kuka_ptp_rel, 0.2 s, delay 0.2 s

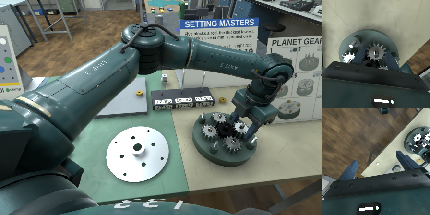R joints -16 134 39 100 -46 96 -146, 382 -291 334, 0 0 -100, 0 100 0, 110. L joints 95 6 -102 71 -82 80 25, 507 -20 55, 1 -1 -100, -64 -77 0, 54. Torso joints 372. Base. Head 30 43. Camera 101 42 445, 63 37 -69, 51 -86 0

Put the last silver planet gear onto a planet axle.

L: PTP_REL {A1 0.43, A2 0.05, A3 0.26, A4 0.05, A5 0.28, A6 0.42, A7 -0.02}
L: GRIP(68.7)
